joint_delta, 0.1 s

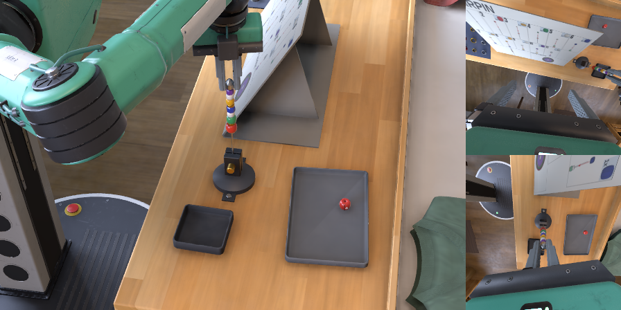R joints 119 44 -102 122 -68 86 -28, 456 -162 1085, 1 0 -100, 98 21 1, 13. L joints 120 31 -81 112 -57 102 -94, 420 81 1219, 0 0 -100, 0 -100 0, 110. Torso joints 605. Camera 652 -1160 1901, -14 70 -70, 99 16 -3

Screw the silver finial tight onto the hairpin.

R522496474500509486774488
